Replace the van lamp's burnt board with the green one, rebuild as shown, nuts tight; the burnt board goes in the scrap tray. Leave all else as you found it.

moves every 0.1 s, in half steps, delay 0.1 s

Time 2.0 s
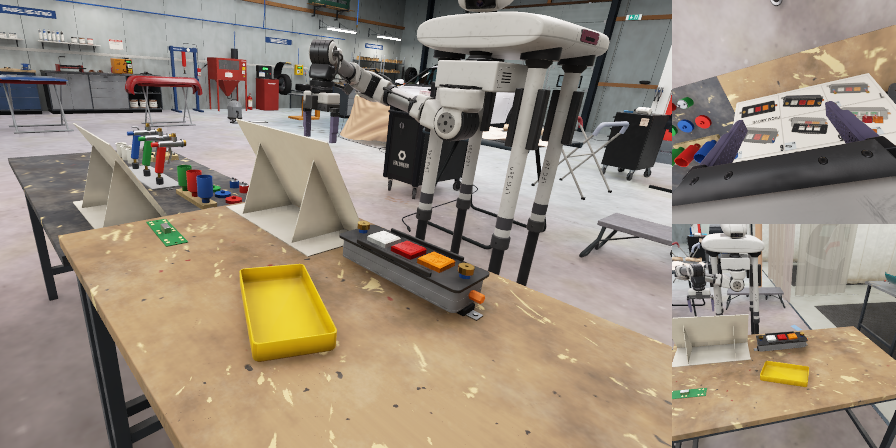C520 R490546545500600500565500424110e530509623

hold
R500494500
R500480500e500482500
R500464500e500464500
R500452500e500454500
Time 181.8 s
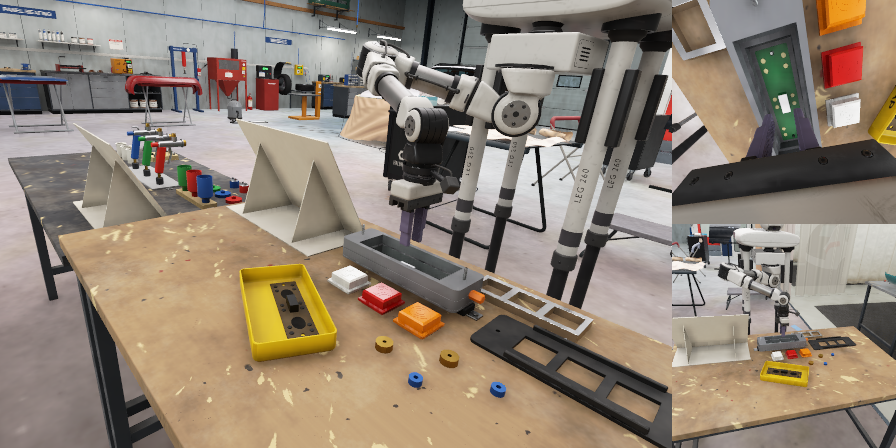C520 R545576438500600499420500439028e525489522

R591486471502586500500
R602498468500596498500
R606500468500598498500
R607502470500600498500
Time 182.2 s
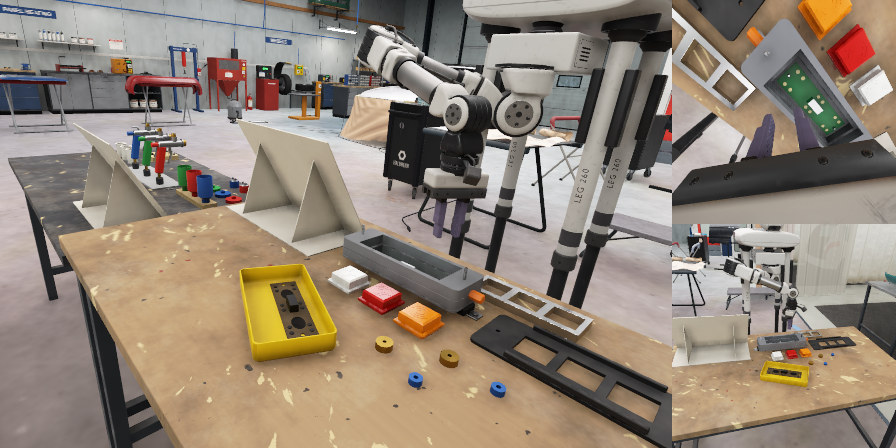C520 R564573432500600500400500496028e525483505

R604504468500600500500
R589512473500596500500e495528406
R571522478500588498500e482574425
R555548483498558498500e486576431
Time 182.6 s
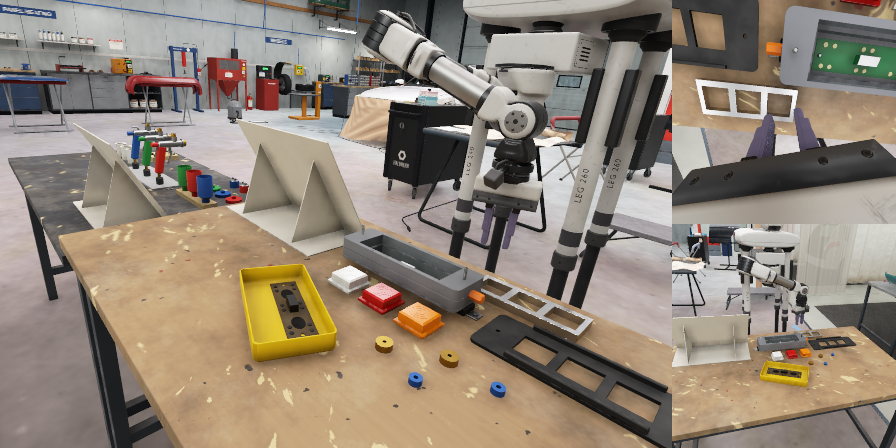C520 R584574426500600500421499562028e524487485

R543572488
R528570493500504500500
R510552497
R500528500
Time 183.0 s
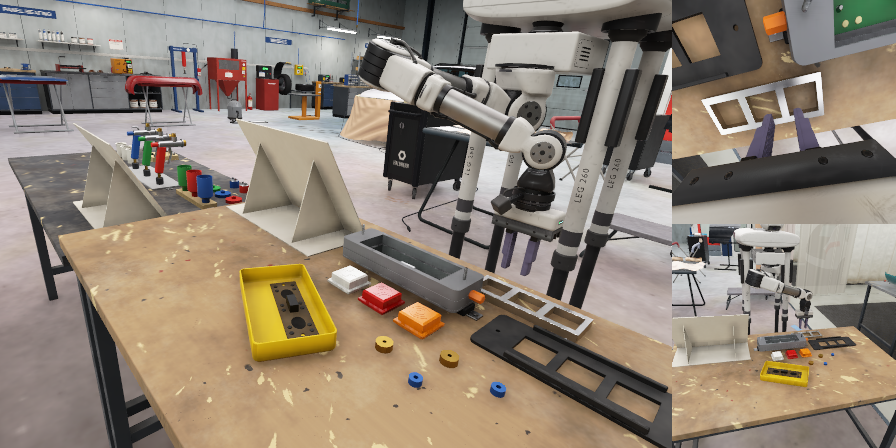C520 R592587424500600500434500575028e524497474

hold
hold
hold
hold
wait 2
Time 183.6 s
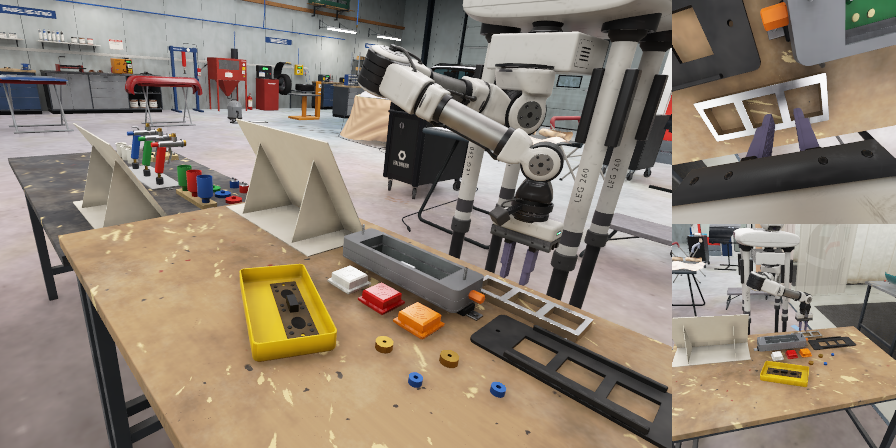C520 R592590424500600500434500575028e524498474

R500514500
R500528500
R502538498
R502540498
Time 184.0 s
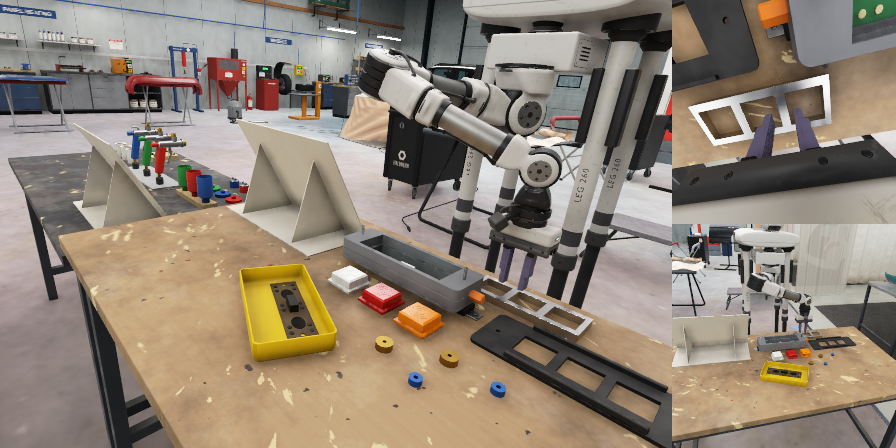C520 R592595424500600500434500575028e524501472

R500534500
R500524502
R500512500
hold
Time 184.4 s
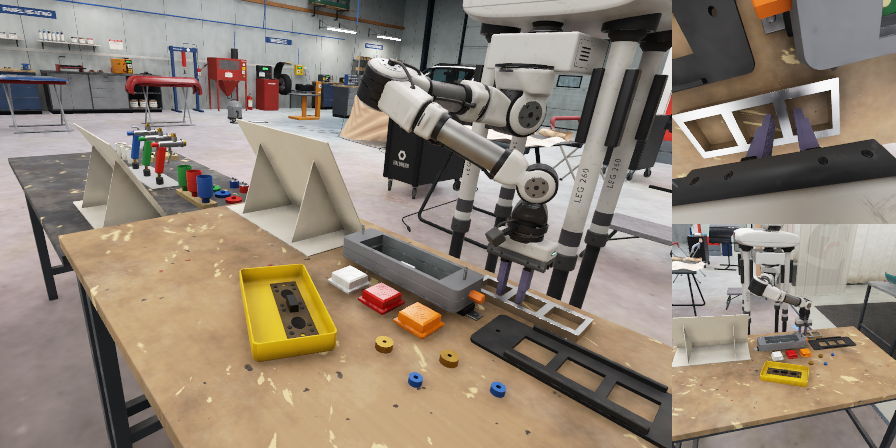C520 R592600424500600500434500575028e524504471

hold
hold
R500500500500500500480
hold
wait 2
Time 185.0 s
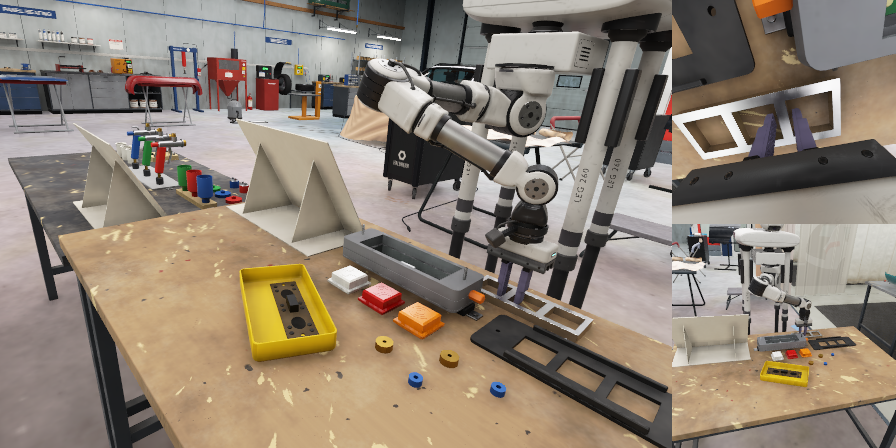C520 R592600424500600500434500575014e524504470

hold
hold
R500490500500500500495
R500472500
R498446500
